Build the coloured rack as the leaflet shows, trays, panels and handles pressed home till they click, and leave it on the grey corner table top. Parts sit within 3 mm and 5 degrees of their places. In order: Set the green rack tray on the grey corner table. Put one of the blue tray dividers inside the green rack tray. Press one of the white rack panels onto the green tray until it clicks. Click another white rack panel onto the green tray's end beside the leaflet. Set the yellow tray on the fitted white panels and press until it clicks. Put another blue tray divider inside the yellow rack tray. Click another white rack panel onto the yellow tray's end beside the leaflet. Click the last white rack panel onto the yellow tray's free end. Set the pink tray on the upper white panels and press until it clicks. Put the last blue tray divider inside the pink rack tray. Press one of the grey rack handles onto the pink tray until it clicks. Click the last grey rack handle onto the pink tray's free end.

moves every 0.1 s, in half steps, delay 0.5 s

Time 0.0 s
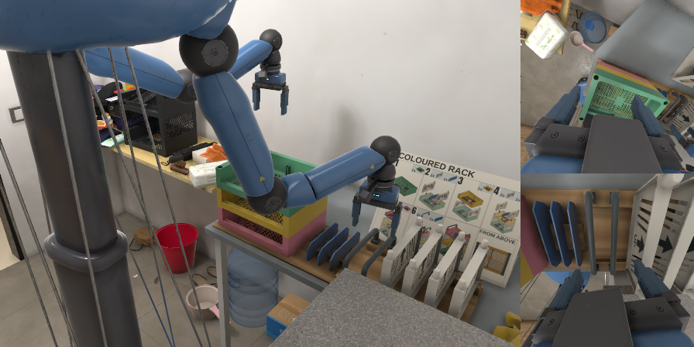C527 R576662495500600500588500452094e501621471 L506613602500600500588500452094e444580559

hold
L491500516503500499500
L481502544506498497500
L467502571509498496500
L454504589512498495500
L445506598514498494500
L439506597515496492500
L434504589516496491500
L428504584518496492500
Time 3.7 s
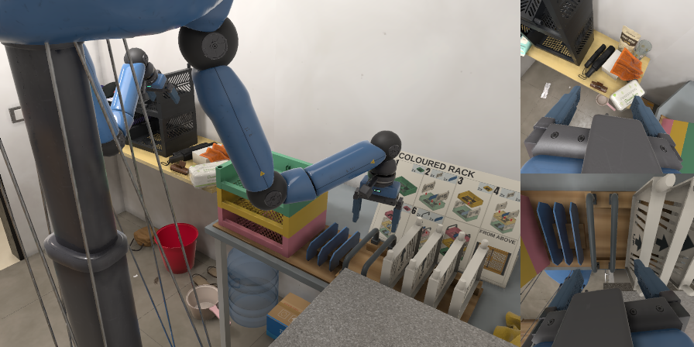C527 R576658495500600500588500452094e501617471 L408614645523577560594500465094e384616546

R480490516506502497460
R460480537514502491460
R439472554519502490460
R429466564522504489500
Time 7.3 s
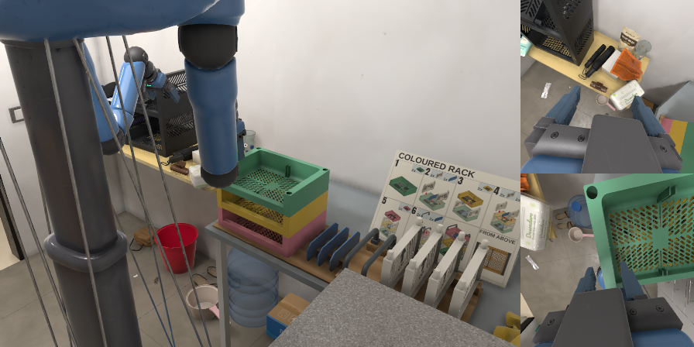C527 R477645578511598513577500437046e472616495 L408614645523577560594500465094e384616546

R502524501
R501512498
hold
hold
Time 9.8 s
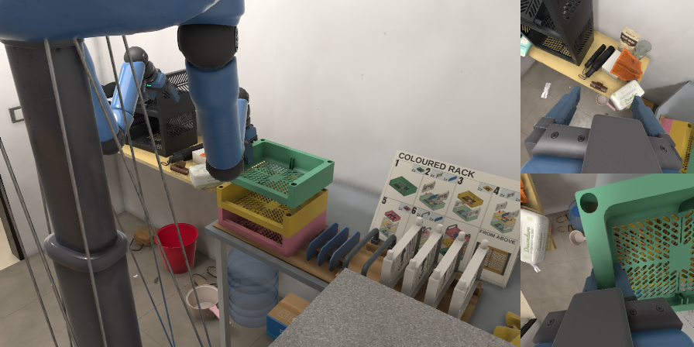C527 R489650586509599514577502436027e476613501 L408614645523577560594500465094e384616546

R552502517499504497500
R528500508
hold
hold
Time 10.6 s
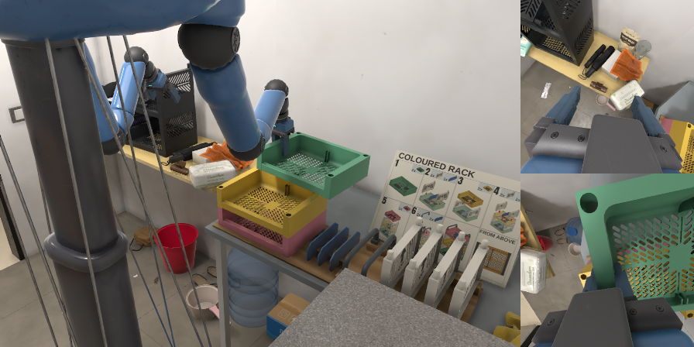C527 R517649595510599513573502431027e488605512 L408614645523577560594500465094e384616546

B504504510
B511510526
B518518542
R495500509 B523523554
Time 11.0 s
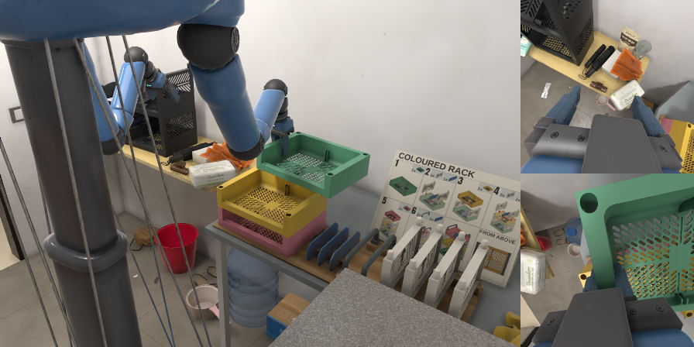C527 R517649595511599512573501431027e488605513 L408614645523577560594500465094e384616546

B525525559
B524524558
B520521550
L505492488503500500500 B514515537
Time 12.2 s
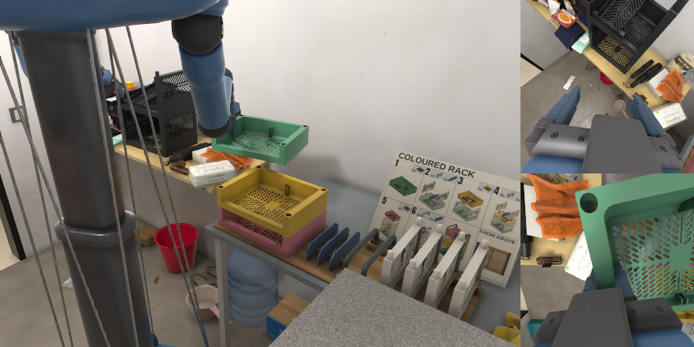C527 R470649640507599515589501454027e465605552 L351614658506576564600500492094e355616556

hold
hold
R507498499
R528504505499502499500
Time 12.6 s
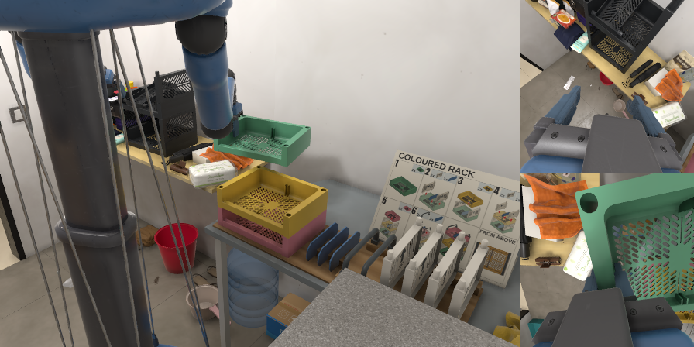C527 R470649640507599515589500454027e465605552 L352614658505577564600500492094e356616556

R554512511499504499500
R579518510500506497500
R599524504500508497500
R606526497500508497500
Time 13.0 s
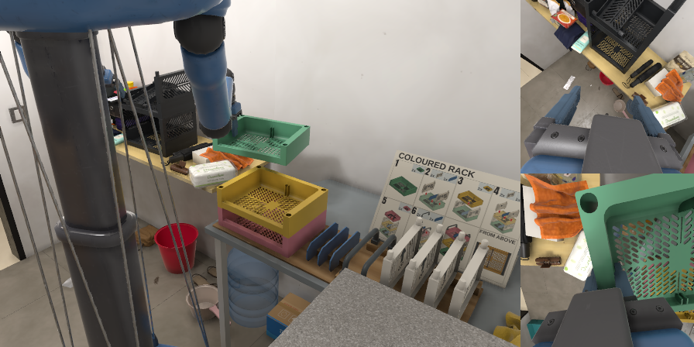C527 R470649640507599515589500454027e465605552 L352614658505576564600500492094e355616556

R607526490499508496500
R603528480499510496500
R600532472499510499500
R594538463499510499500
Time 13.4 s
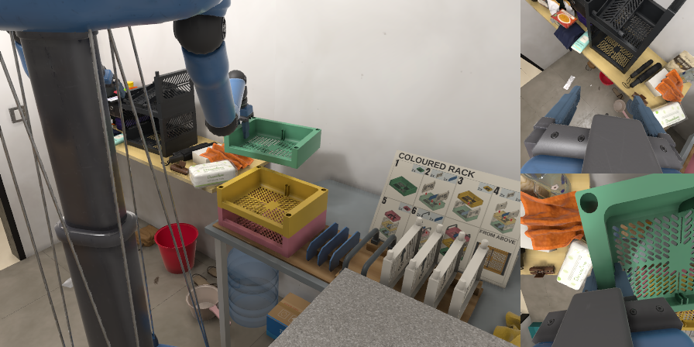C527 R486653642508599515587501451027e471604554 L351614658506577564600500492094e355616556

R590540456499508496500
R583546447499508496500
R577550441500508497500
R570556440499508499500
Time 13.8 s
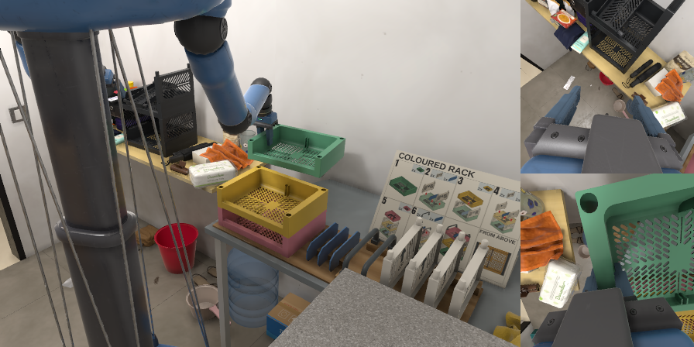C527 R509661638508599514584501445027e481603554 L352614658505576564600500492094e355616556

R561564440497508497500
R549572447499506496500
R536580454499504496500
R521572470
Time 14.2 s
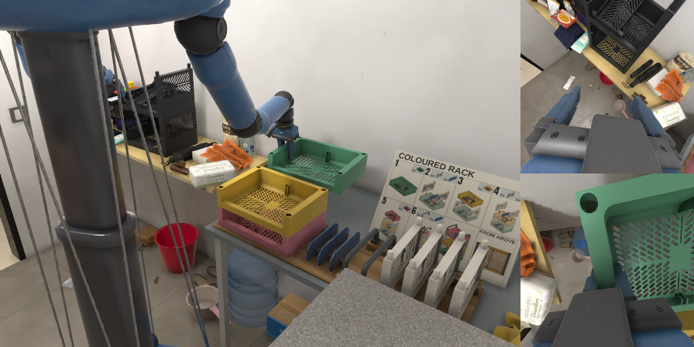C527 R528671628509599514580501440027e488605548 L352614658505577564600500492094e355616556

R508556486
R504528496
R501506499
R500496500499502499500
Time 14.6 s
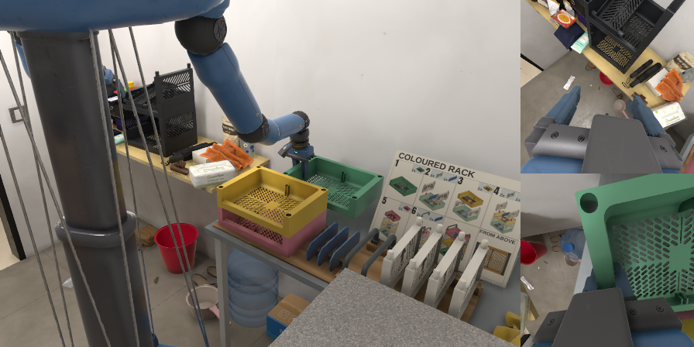C527 R539688616509599513578501437027e493605544 L352614658505576564600500492094e355616556

hold
R499500499
R500510500
R499518501
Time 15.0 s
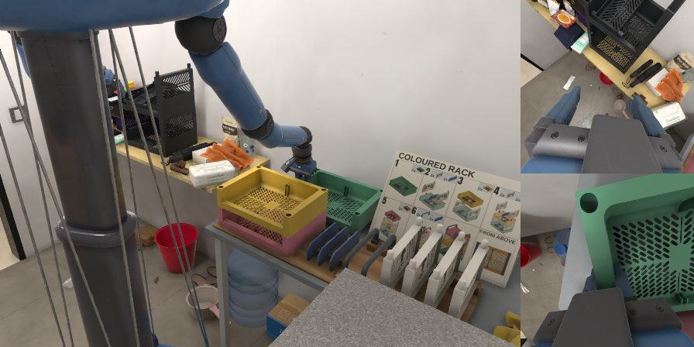C527 R541696614510599513578501437027e495603546 L352614658505577564600500492094e355616556

R499512501
hold
hold
R500502497499500501515
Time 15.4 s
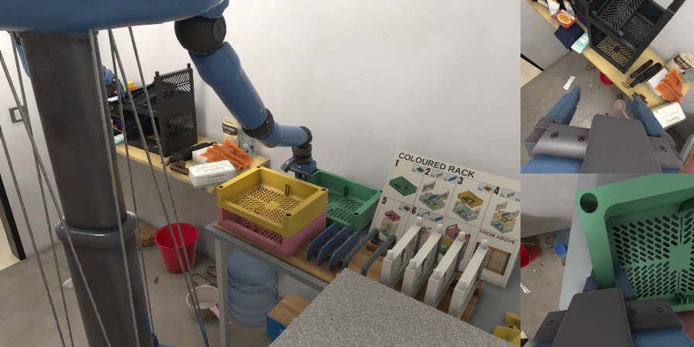C527 R541697614510599513577501436027e496602547 L352614658505576564600500492094e355616556

hold
hold
R499502499
hold
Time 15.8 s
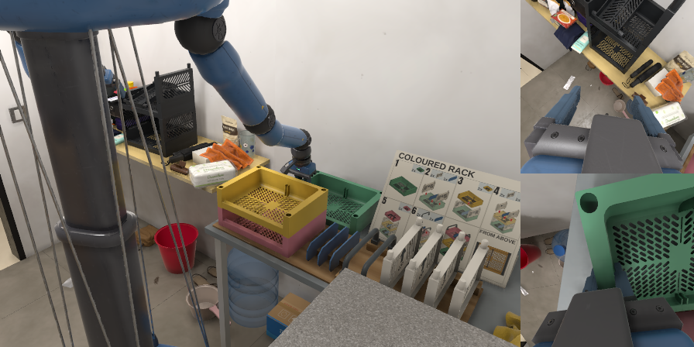C527 R541699614511599513577500436027e496601549 L352614658505576564600500492094e355616556

hold
hold
hold
hold
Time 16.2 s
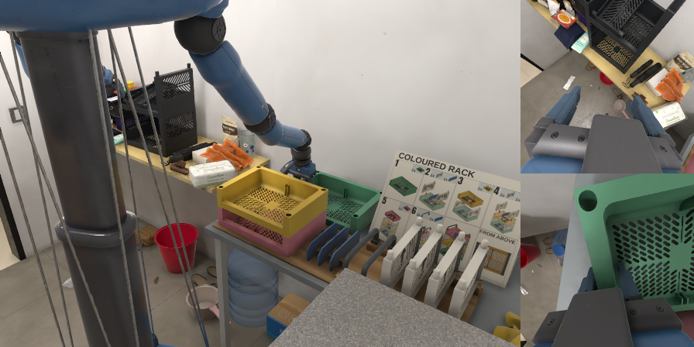C527 R541699614510599512577500436042e497600549 L352614658505576564600500492094e355616556

R501474501
R501444501
R501420496
R501408490
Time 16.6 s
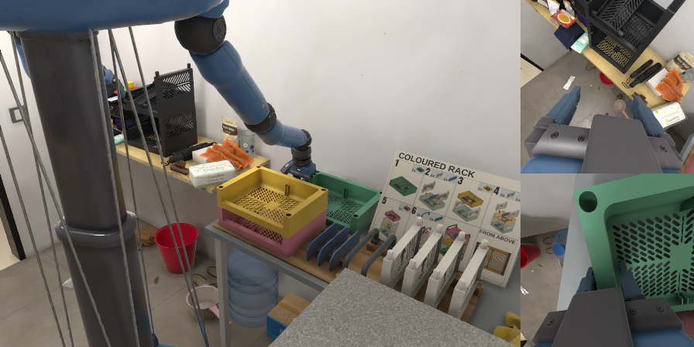C527 R540699614510599512577500436042e497600550 L352614658505576564600500492094e355616556

R504408473
R508416452500500500486
R513432429
R516446415
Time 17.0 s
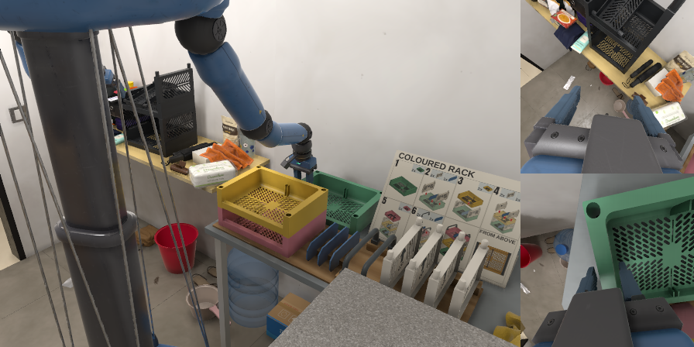C527 R541688614510599512577500436042e493606543 L352614658505577564600500492094e355616556

R517460405
R517470402
R517478399
R517482399
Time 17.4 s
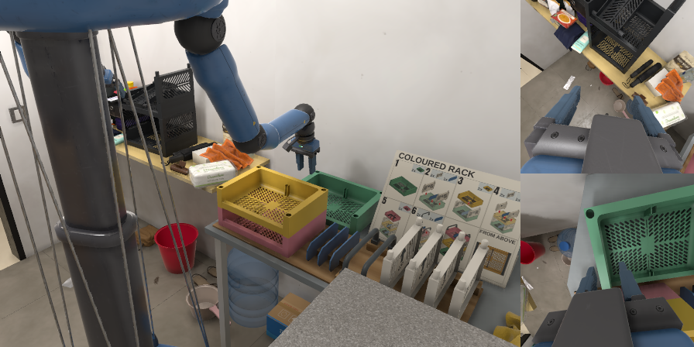C527 R543670605511599513577500436042e489612533 L352614658505576564600500492094e355616556

R517486399
R519490398
R517494397
R519498398500498500500
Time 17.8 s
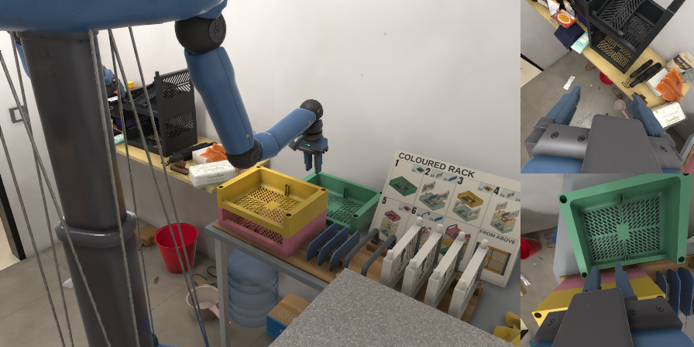C527 R546663584510599513577500436028e484617520 L352614658505576564600500492094e355616556

R519504398
R517510399
R516516401
R517524402
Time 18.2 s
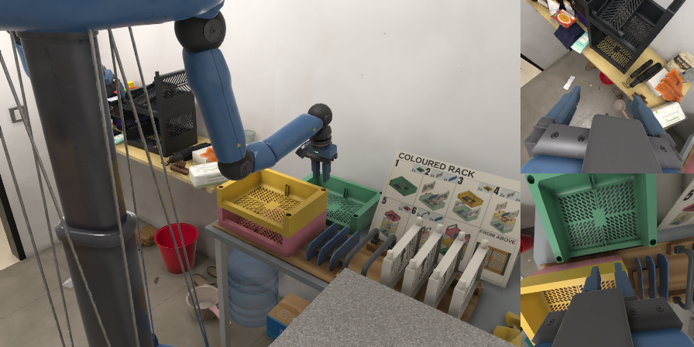C527 R550660561510599513577500436028e479620510 L352614658506576564600500492094e355616556

R516534406
R514544411
R515556416
R512562425
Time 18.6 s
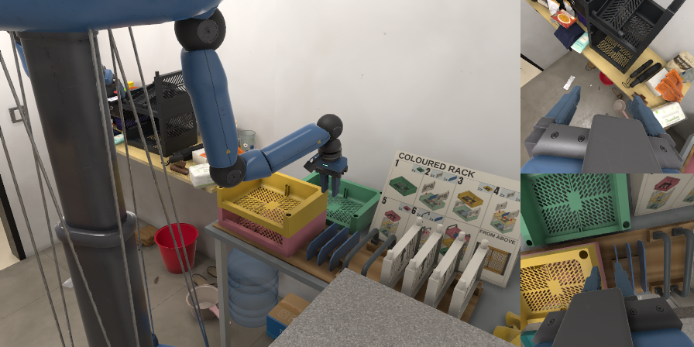C527 R554662539510599514578501437028e475621504 L352614658506576564600500492094e355616556

R509556445
R507542465
R504522482
hold
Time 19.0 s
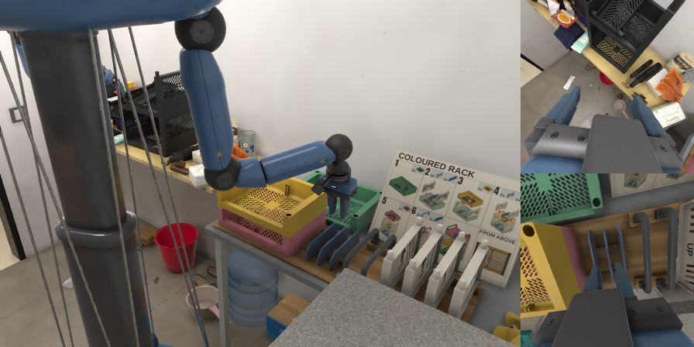C527 R557672519510599514578501437028e473622501 L352614658506576564600500492094e355616556

R500500500
hold
hold
hold
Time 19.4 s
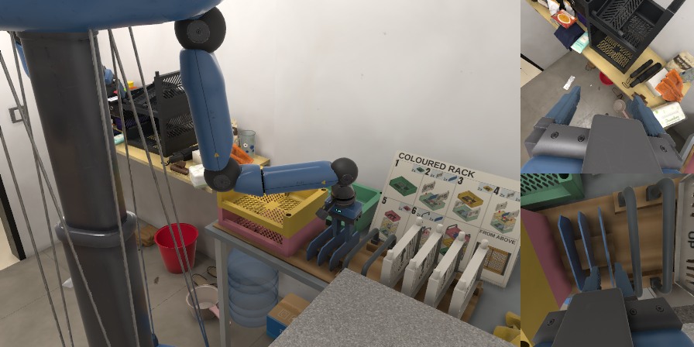C527 R559681510510599513578501437028e473622500 L352614658505576564600500492094e355616556

R507514510
R514530520
R520546525
R523554525
R514550517501502499500
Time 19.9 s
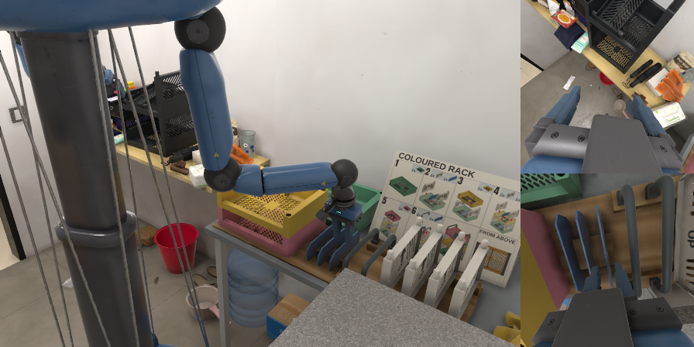C527 R559681510510599513578500437028e473622500 L352614658505576564600500492094e355616556

R506538508
R500524503
R499510499
R499504499
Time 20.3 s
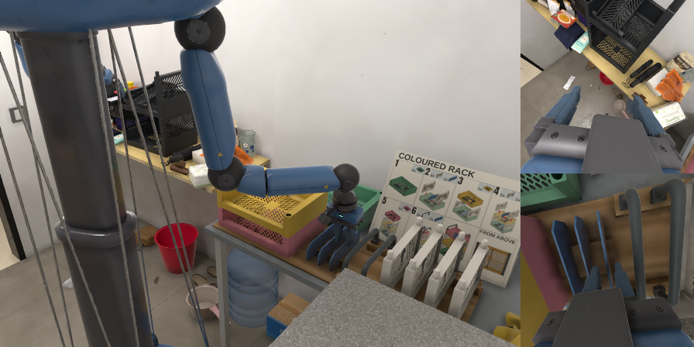C527 R562689515510599513578500437028e478621501 L352614658505576564600500492094e355616556

hold
hold
R500498500500500500472
hold
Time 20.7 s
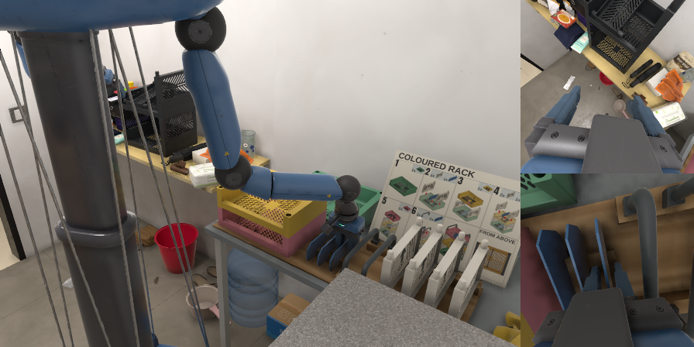C527 R564697516511599513577500436028e480621501 L352614658505576564600500492094e355616556

hold
hold
hold
hold
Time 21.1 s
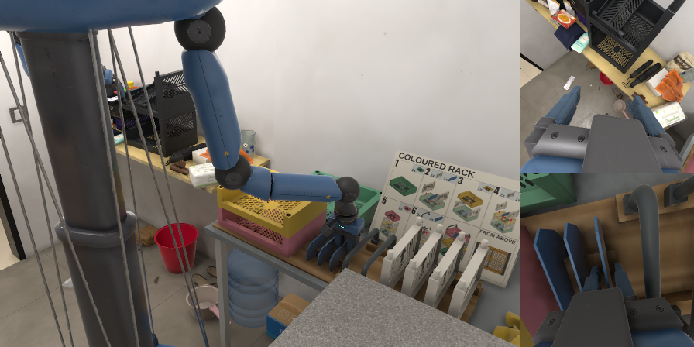C527 R564697516511598514577500436028e479621501 L352614658505576564600500492094e355616556

hold
hold
R500476500
R501450501
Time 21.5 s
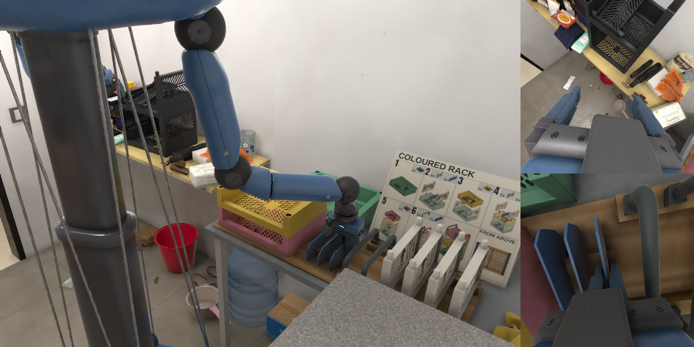C527 R563697516511598514577500436008e479621501 L352614658505576564600500492094e355616556

R510436513
R520434528
R533442552
R542456572
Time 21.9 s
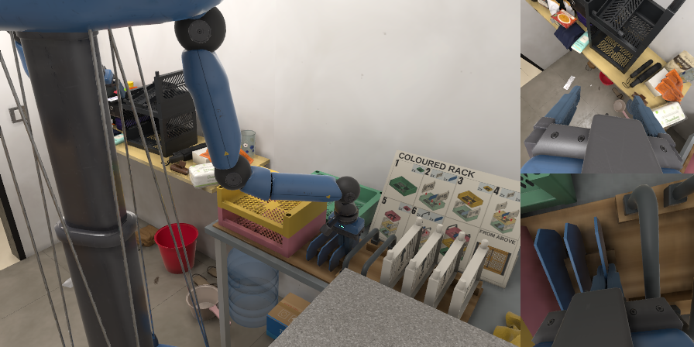C527 R564695516511598514577500436007e479621501 L352614658505576564600500492094e355616556

R543466584
R538474590
R529478593
R522482594
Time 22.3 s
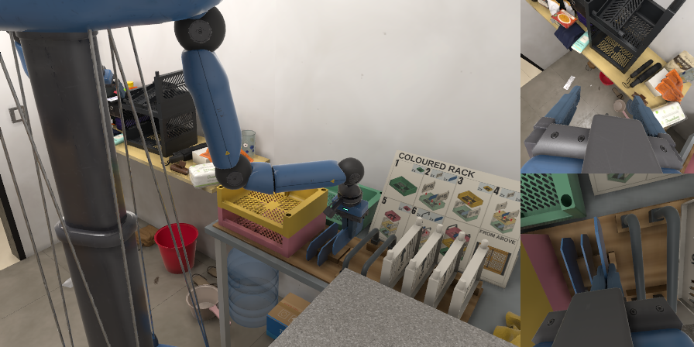C527 R568681523511598513577500436007e482620502 L351614658505576564600500492094e355616556

R513486596
R504488599
R496490599
R488492598
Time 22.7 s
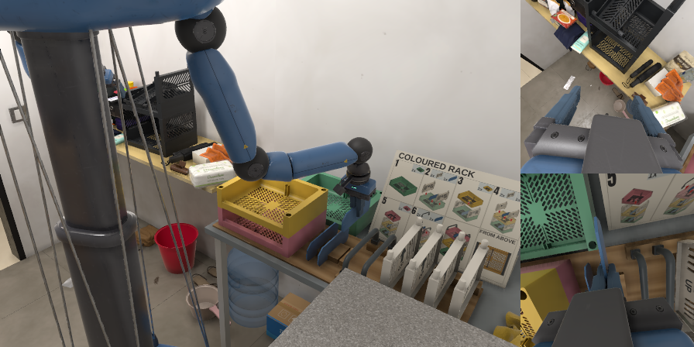C527 R576675542511599513577500436007e494617509 L352614658505576564600500492094e355616556

R479496596
R470500594
R466508587
R464516577
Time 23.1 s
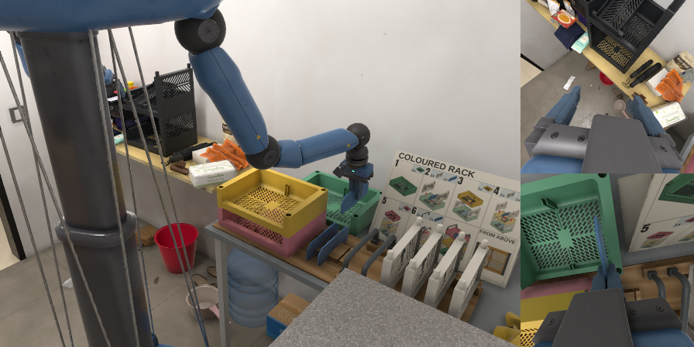C527 R577673564511599513577500436007e500612519 L352614658505576564600500492094e355616556

R472526551
R486532526
R494522509
hold
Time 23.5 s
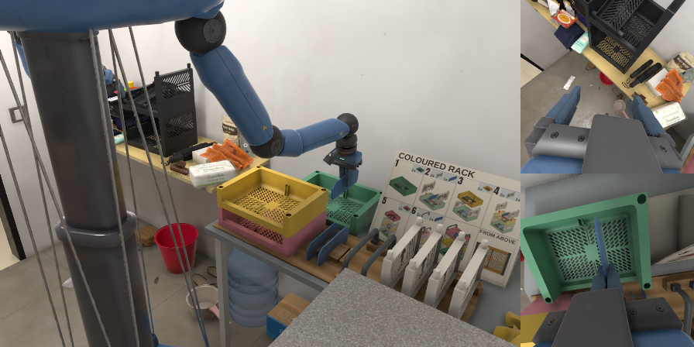C527 R571673585511599513577500436007e502609528 L352614658505576564600500492094e355616556

hold
hold
hold
hold
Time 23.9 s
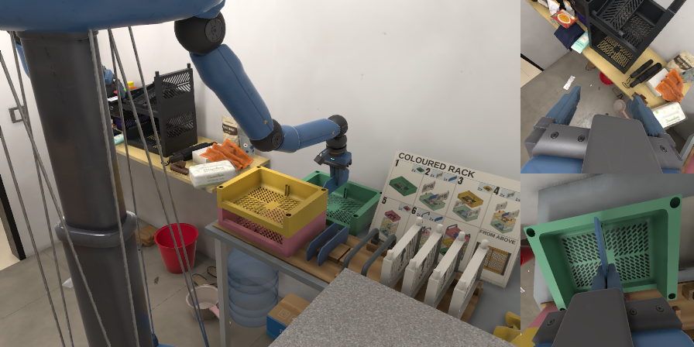C527 R567679593511599513577500436007e502607533 L352614658505577564600500492094e355616556

hold
R500498500
hold
hold
R500516500500502500500
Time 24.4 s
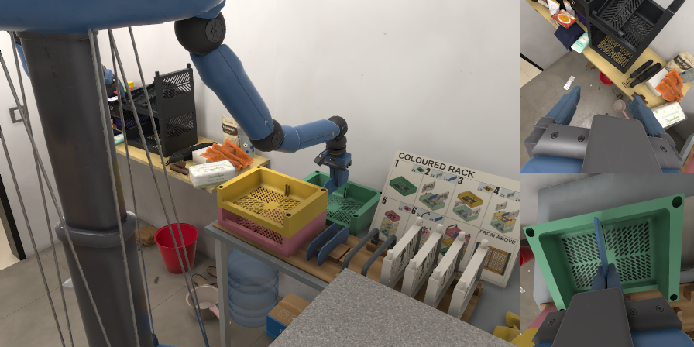C527 R567679592511598514577500436007e502607532 L352614658505576564600500492094e355616556

R500534500
R500542500
R500542500
R499542499
R499542499
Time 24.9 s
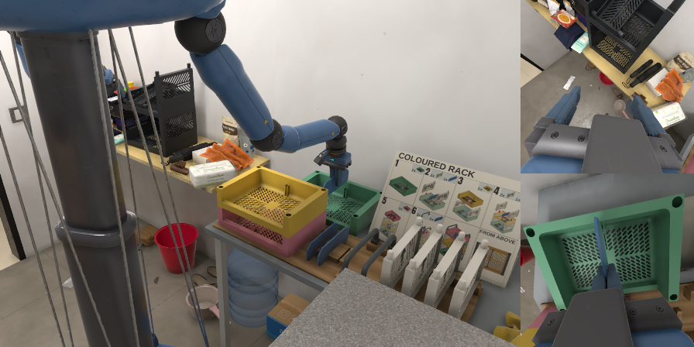C527 R567680592511599513577500436007e502607533 L352614658505576564600500492094e355616556

R500538500
R500534500
R500520500
hold
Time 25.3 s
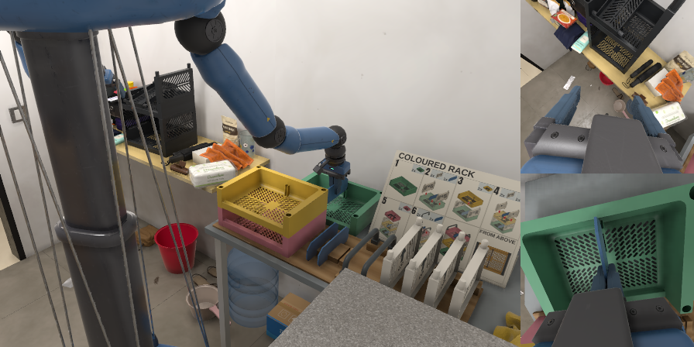C527 R567690592511599513576500436007e504605535 L352614658505576564600500492094e355616556

hold
R499502499500500500519
hold
hold
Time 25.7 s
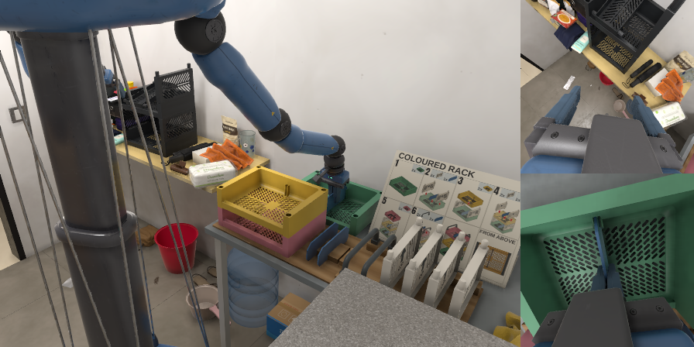C527 R567697593511599513576500436007e508601538 L352614658505576564600500492094e355616556

hold
hold
hold
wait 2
R500470500
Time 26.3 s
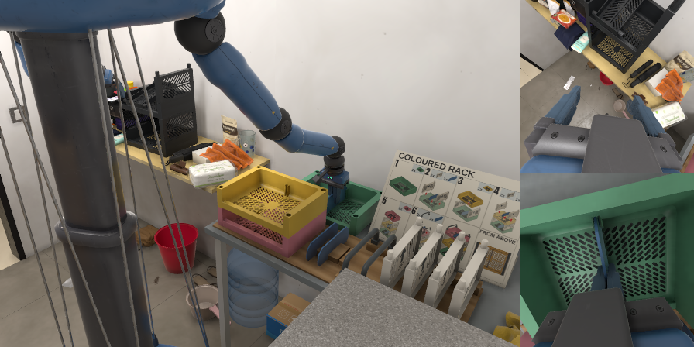C527 R567697592511599513576500436017e508601538 L352614658505576564600500492094e355616556

R501440499
R503418491
R504406479
R509412453503500500500
R516428426504500499518
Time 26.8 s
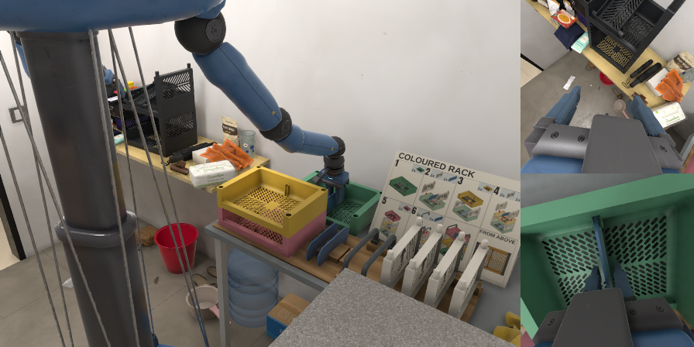C527 R567696592511599513576500436026e506603537 L352614658505576564600500492094e355616556

R522446409
R523458402503500497500
R523468396503500497500
R521476395503500497500
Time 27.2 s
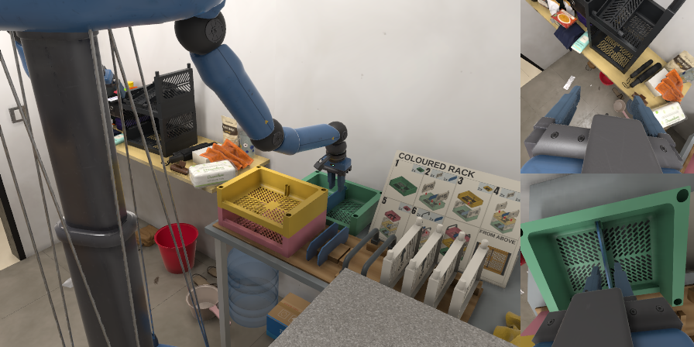C527 R568678589511598514577500436026e500610529 L352614658505576564600500492094e355616556

R521480395503500497500
R523484396503500497500
R524488395503500497500
R523490394503500497500
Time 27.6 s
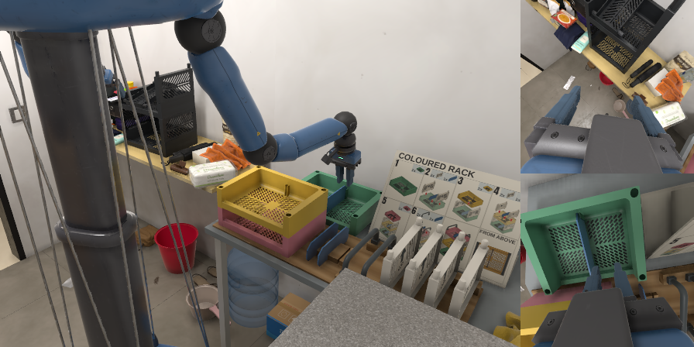C527 R572667569513598517577501436037e496615517 L352614658505576564600500492094e355616556

R523490394503500497500
R523490396503500497500
R523492396501500496500
R524494395501500496500
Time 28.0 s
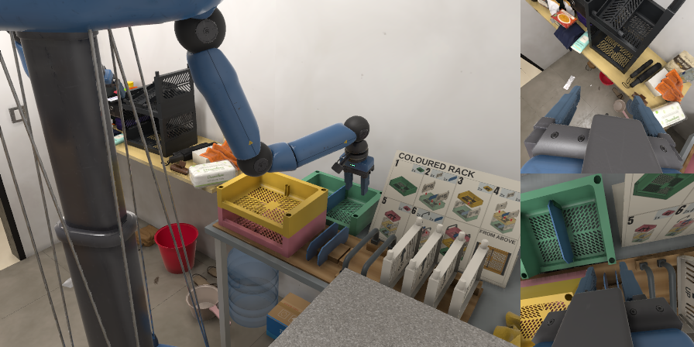C527 R577663546515597520577501436044e493617508 L352614658506576564600500492094e355616556

R523494394503500497500
R521494395503500497500
R521498395503500497500
R523500399503500497500
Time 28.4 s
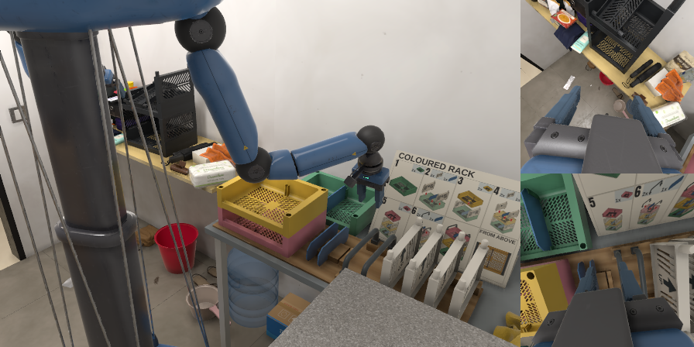C527 R582660523517596522577501436044e494617502 L352614658506576564600500492094e355616556

R519504418503500497500
R513510440
R505508469
hold
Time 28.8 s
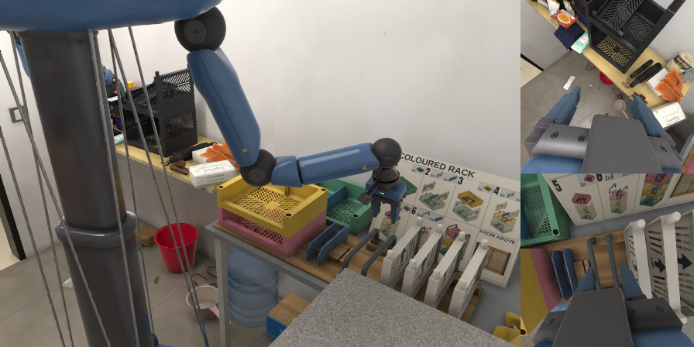C527 R587659499520595525577501436044e498615494 L352614658506576564600500492094e355616556

hold
hold
R510514513
R520530522
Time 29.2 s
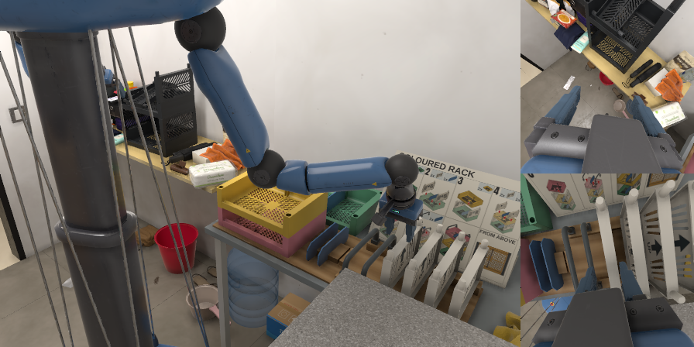C527 R591661483521594527577501436044e502613489 L352614658505576564600500492094e355616556

R526544531501500499500
R527552532500500497500
R520548522
R509538511
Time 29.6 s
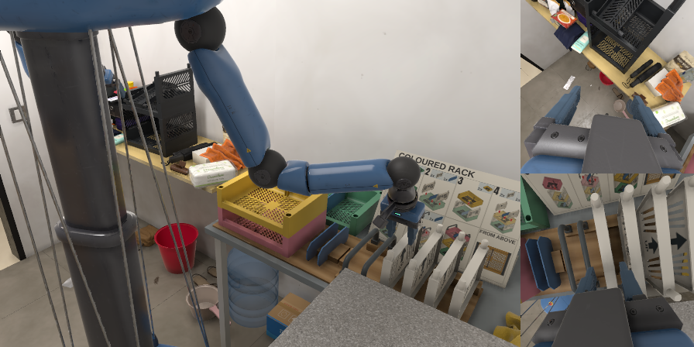C527 R591661483521594526577500436044e502613489 L352614658505576564600500492094e355616556

R501524501
R499512499
hold
hold
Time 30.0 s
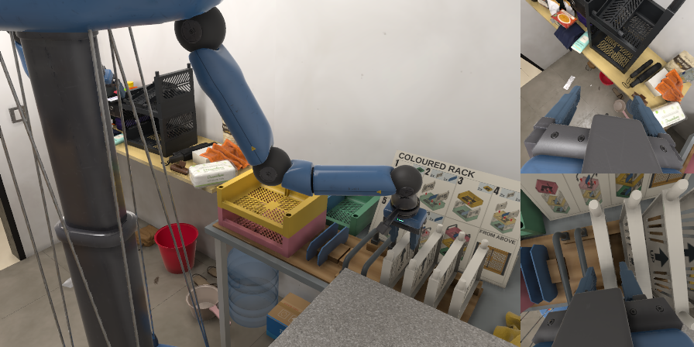C527 R597671490522594526577500436044e506611491 L352614658505576564600500492094e355616556

R500500500500500500460
R500500500500500500460
R500500500500500500460
hold
